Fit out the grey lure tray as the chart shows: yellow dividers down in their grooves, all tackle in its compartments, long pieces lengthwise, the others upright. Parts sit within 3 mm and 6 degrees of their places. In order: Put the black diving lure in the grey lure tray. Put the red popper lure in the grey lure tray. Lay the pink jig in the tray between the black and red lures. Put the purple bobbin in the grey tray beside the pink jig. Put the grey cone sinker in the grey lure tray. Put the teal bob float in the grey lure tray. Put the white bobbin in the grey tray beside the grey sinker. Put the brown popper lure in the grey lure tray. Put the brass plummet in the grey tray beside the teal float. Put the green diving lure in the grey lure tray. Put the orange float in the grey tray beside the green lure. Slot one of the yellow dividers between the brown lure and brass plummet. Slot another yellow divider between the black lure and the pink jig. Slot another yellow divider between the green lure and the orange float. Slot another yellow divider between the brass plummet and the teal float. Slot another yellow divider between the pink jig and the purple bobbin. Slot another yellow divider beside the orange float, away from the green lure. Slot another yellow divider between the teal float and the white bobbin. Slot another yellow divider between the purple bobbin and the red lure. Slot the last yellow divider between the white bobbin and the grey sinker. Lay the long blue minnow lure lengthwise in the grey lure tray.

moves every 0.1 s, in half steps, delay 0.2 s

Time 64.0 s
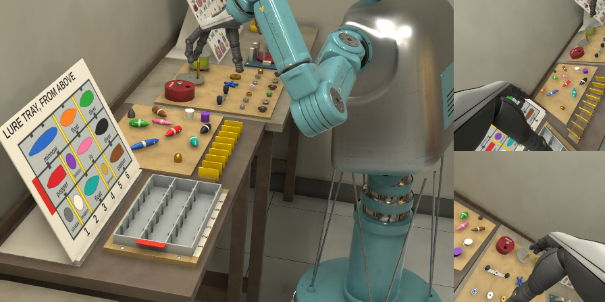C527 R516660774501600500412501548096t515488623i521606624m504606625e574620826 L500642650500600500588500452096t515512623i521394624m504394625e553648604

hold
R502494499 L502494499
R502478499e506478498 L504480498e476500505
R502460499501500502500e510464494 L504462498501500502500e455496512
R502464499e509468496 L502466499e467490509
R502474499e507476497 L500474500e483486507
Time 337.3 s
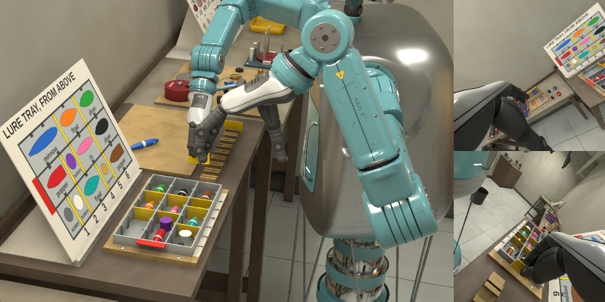C527 R492698648499600492479492403000t515540624i521552625m505553625e516628737 L513624504500600500600500500096t515512623i521394624m504394625e571637488

R468502396
R469500398
R469500398
R469502398e468508401
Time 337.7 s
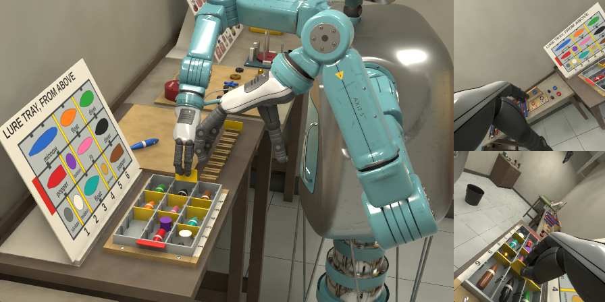C527 R485698623499600492479492403000t515540624i521552625m505553625e502630718 L513624504500600500600500500096t515512623i521394624m504394625e571637488

R468504401e476508404
R473512418e486514417
R479520439
R486522467
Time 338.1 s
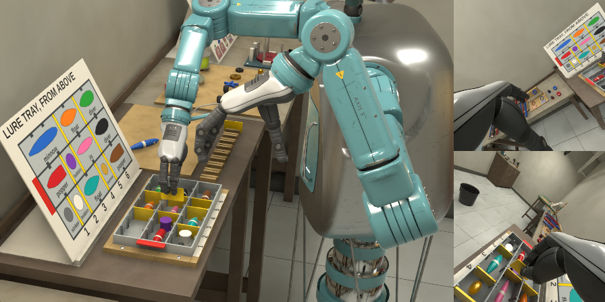C527 R479699602499600492479492403000t515540624i521552625m505553625e495632698 L513624504500600500600500500096t515512623i521394624m504394625e571637488

R495520489
R498512501
hold
R498502501
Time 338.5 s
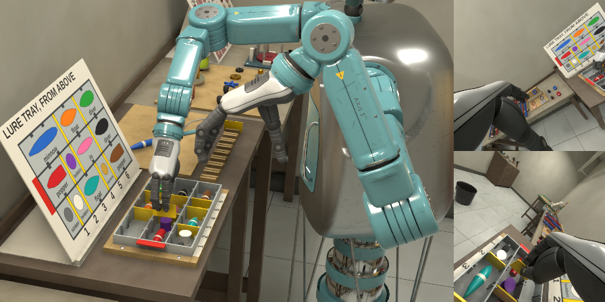C527 R477703593499600492479492403000t515540624i521552625m505553625e494635689 L513624504500600500600500500096t515512623i521394624m504394625e571637488

hold
hold
hold
hold
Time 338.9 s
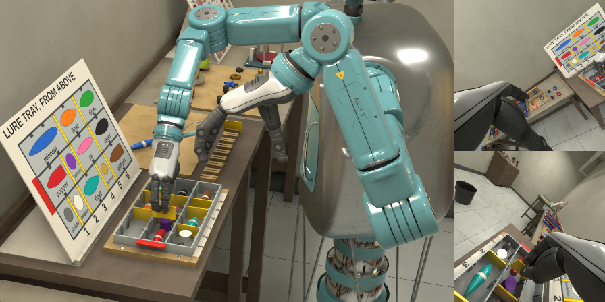C527 R476703593499600492479491403000t515540624i521552625m505553625e494636689 L513624504500600500600500500096t515512623i521394624m504394625e571637488

R499504498500502504500
R499506498499502509500
R501508497
R500506500t502511497
R500508500
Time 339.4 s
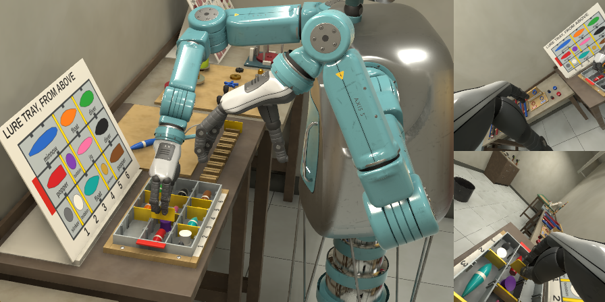C527 R476704593495599491478490403000t515540624i521552625m505553625e494636689 L513624504500600500600500500096t515512623i521394624m504394625e571637488

R500510500
R500508500
hold
hold
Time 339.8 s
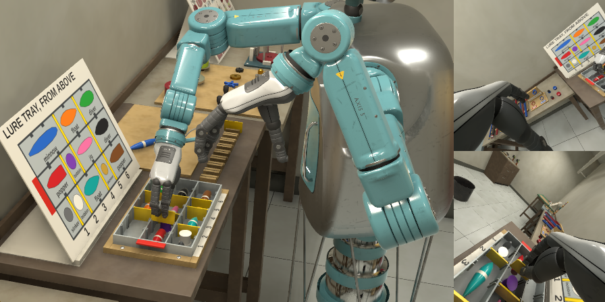C527 R476706593495599491478490403000t515540624i521553625m505553625e494637688 L513624504500600500600500500096t515512623i521394624m504394625e571637488

R498492501
R498484501
R500486500
hold
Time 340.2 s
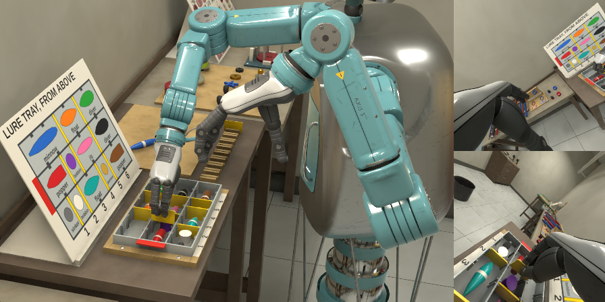C527 R476705593494599491478490403000t515540624i521553625m505553625e494637688 L513624504500600500600500500096t515512623i521394624m504394625e571637488

hold
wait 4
R499502498502498499500
R499504498501496497500
R500504500
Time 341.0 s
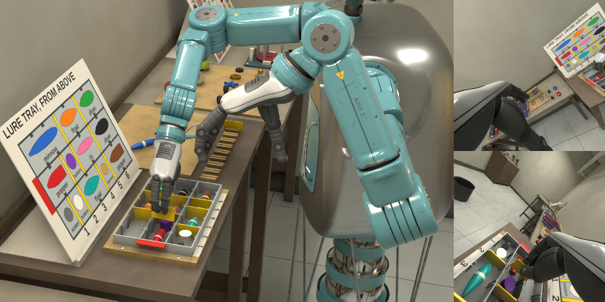C527 R476704593495599491478490403000t515540624i521553625m505553625e494636689 L513624504500600500600500500096t515512623i521394624m504394625e571637488

R500506500
R500510500
R500512500e499500498
hold
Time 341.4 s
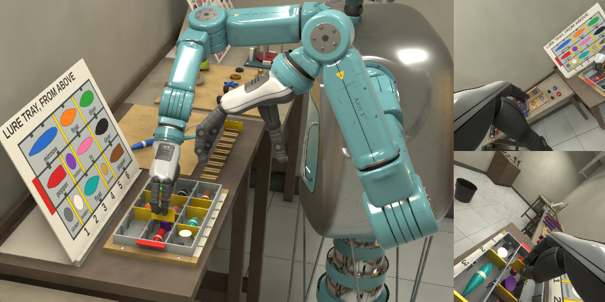C527 R476705593496600492480491402000t515540624i521553625m505553625e494637688 L513624504500600500600500500096t515512623i521394624m504394625e571637488

hold
hold
R500508500
R500518500
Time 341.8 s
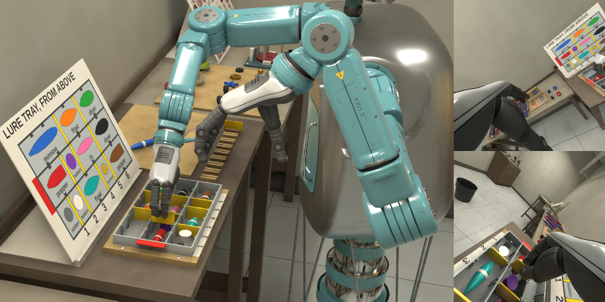C527 R476706593496600492480491402000t515540624i521553625m505553625e494637688 L513624504500600500600500500096t515512623i521394624m504394625e571637488

R500520500
R500514500
R500508500
hold
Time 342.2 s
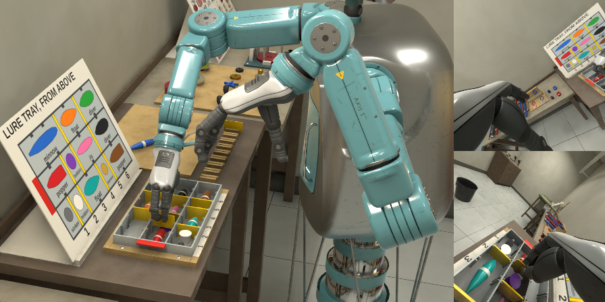C527 R476709593496600492480491402000t515540624i521553625m505553625e494638687 L513624504500600500600500500096t515512623i521394624m504394625e571637488

hold
hold
Rt501506498i500497499m500498499
Rt500501500i500499500m500499500
Rt500499500i500501500m500501500
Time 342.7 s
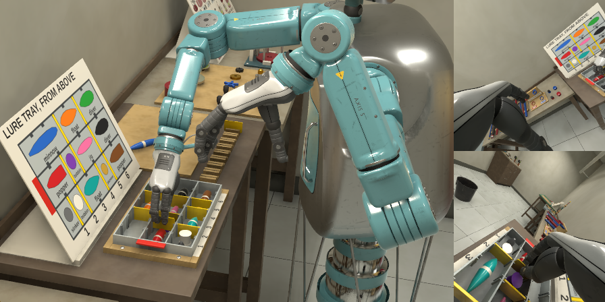C527 R476710593496600492480491402000t515540624i521553625m505553625e494639687 L513624504500600500600500500096t515512623i521394624m504394625e571637488

Rt500498500i500501500m500502500
Rt500498500i500502500m500503500
Rt500497500i500503500m500503500
Rt500495500i500506500m500505500
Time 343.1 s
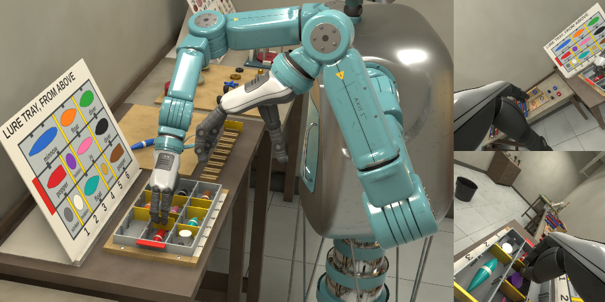C527 R476710593496600492480491402001t515538625i521554626m505555626e494639687 L513624504500600500600500500096t515512623i521394624m504394625e571637488

hold
hold
hold
hold
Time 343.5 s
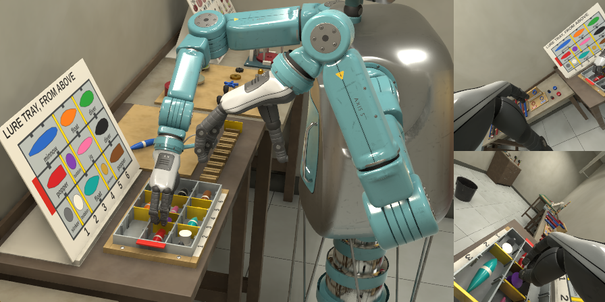C527 R476710593496600492480491402009t515534625i521558626m504559626e494639687 L513624504500600500600500500096t515512623i521394624m504394625e571637488

hold
R500492500
R501478502
R504480509
R510498520
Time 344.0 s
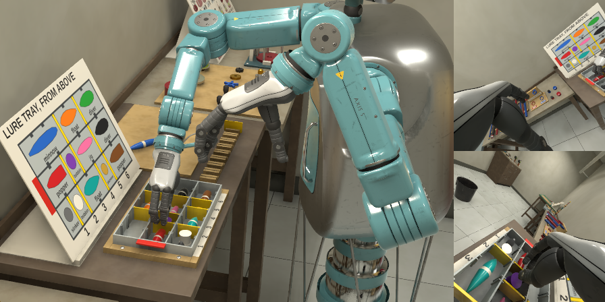C527 R476709593496600492480491402012t515533625i521561626m504560626e494639687 L513624504500600500600500500096t515512623i521394624m504394625e571637488

R509514522
R505518513
R502512504
hold
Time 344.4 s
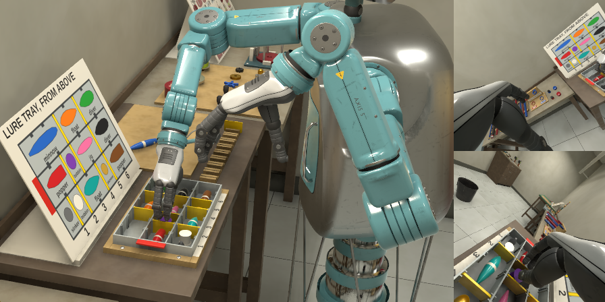C527 R478709597496600492480491402012t515533625i521561626m504560626e494638691 L513624504500600500600500500096t515512623i521394624m504394625e571637488

hold
R502492504t500499500i500502500m500502500
R503480514
R511474539
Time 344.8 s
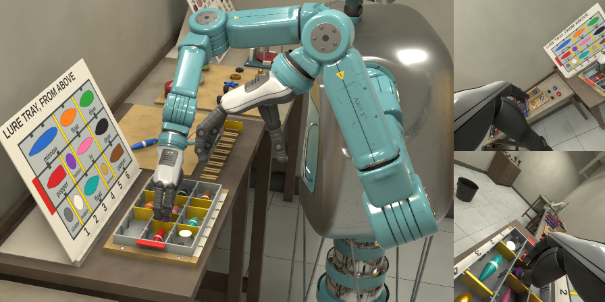C527 R478709597496600492480491402012t515533625i521560626m504560626e495639691 L513624504500600500600500500096t515512623i521394624m504394625e571637488

R519480568e510476567
R524490590e520478585
R528496599
R528498601
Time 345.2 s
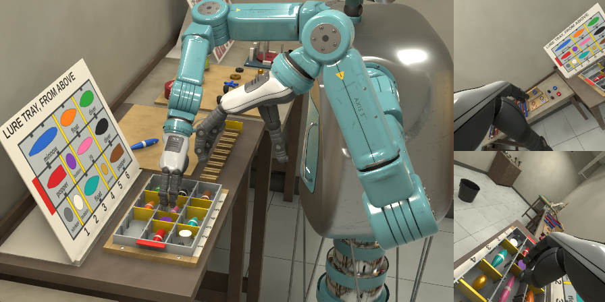C527 R481705607495600492480491402015t515532625i521562626m504562626e496636700 L513624504500600500600500500096t515512623i521394624m504394625e571637488

R529500603501500497500
R529500603
R529502603
R527502603e561474581
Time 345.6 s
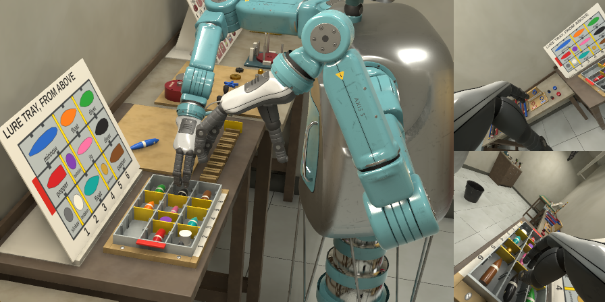C527 R487704629496600491479491403015t515532625i521562626m504562626e503633720 L513624504500600500600500500096t515512623i521394624m504394625e571637488

R527502603e568472576
R527500603
R529500603501500497500
R529500603e603510568
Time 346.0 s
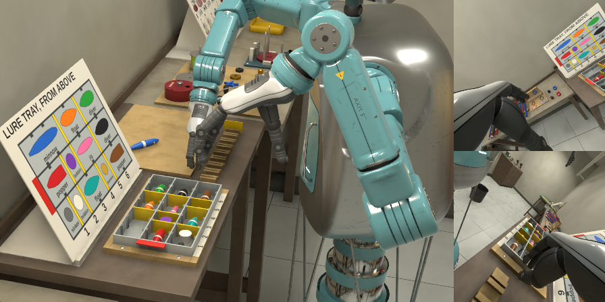C527 R493705651496600491479491403015t515532625i521562626m504562626e517629738 L513624504500600500600500500096t515512623i521394624m504394625e571637488

R527502603e609514559
R528502605
R527500603
R527502603501502497500
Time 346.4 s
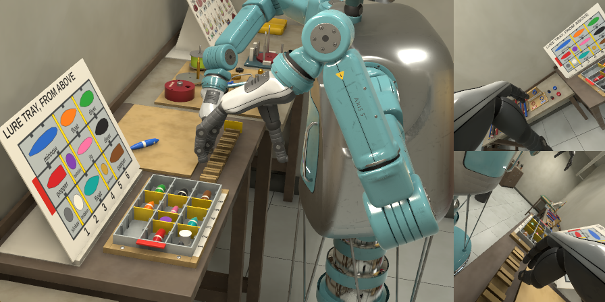C527 R498705670497600491479491403015t515532625i521562626m504562626e538629752 L513624504500600500600500500096t515512623i521394624m504394625e571637488

R526502606
R526502606
R527502603
R527502603
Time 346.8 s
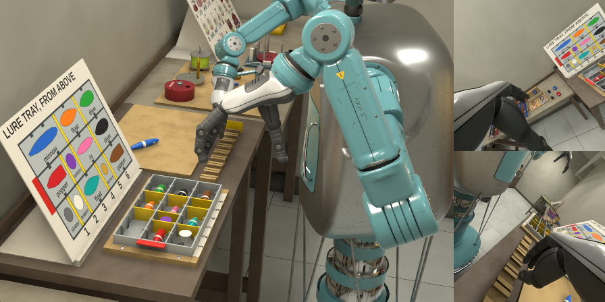C527 R505704694497600491478491403015t515532625i521562626m504562626e561630758 L513624504500600500600500500096t515512623i521394624m504394625e571637488

R527500602e558504494
R522500586501500497500e543508493
R517502567
R510502546
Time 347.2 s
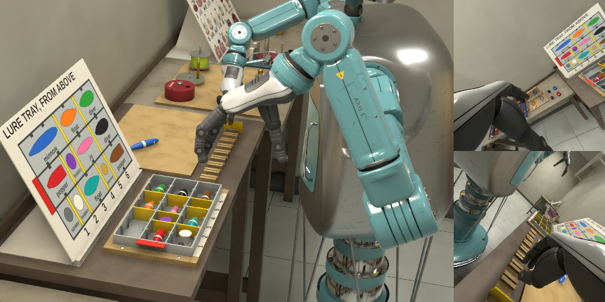C527 R510704713497600491478490403015t515532625i521562626m504562626e576631758 L513624504500600500600500500096t515512623i521394624m504394625e571637488

R507502527
R503500512502500499500
hold
hold
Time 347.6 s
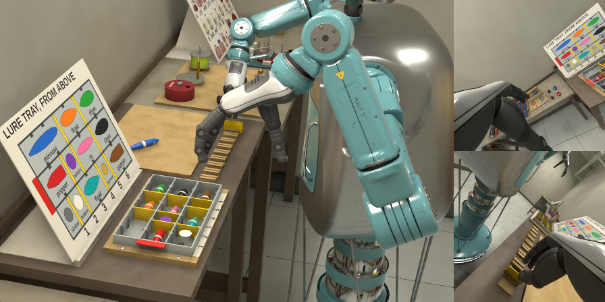C527 R513705724498600491478491403015t515532625i521562626m504562626e581632758 L513624504500600500600500500096t515512623i521394624m504394625e571637488

R500500500
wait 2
R497516499
R497532499t500502500i500497500m500498500
R499538498t500505499i500497499m500498499
